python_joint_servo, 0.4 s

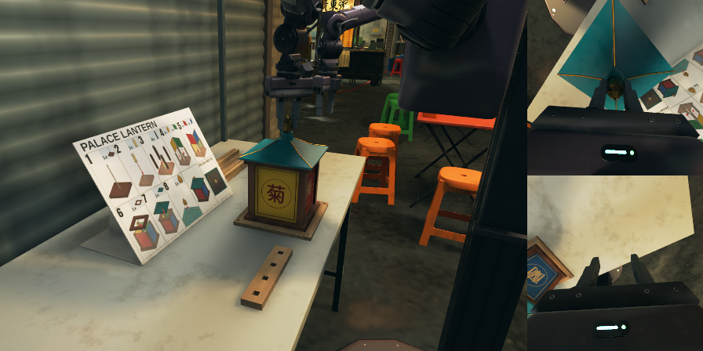R joints 125 65 -135 111 -72 8 -33, 432 -341 1030, 0 0 -100, -26 -97 0, 52. L joints 117 17 -114 112 -66 18 139, 403 30 1065, 0 0 -100, 70 71 0, 27. Torso joints 826. Base. Camera 17 875 1295, 44 -82 -37, -88 -48 2
right.servo_j([2.176, 1.127, -2.359, 1.934, -1.264, 0.148, -0.576])
right.gripper.move(0.052)
left.servo_j([2.034, 0.298, -1.990, 1.951, -1.154, 0.309, 2.420])
left.gripper.move(0.027)
torso.move(0.826)
base.move(0.000, 0.000, 0.000)

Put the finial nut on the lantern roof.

right.servo_j([2.180, 1.130, -2.358, 1.936, -1.268, 0.149, -0.576])
left.servo_j([2.134, 0.251, -2.090, 1.973, -1.037, 0.355, 1.569])
left.gripper.move(0.000)
torso.move(0.825)
